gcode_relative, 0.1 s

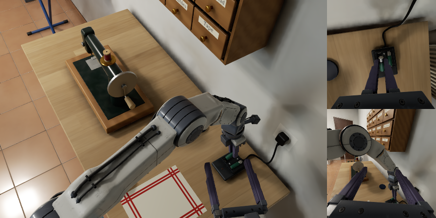R 647 111 418, 44 90 -7, 90 -44 1, 80. L 867 237 70, 17 -13 -98, -8 -99 12, 13. Camera 355 -49 1031, 33 49 -81, 85 -53 3

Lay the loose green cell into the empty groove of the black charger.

T2 G91 G1 X0.0 Y0.1 Z0.0 A0.0 B0.0 C0.0 S10.8
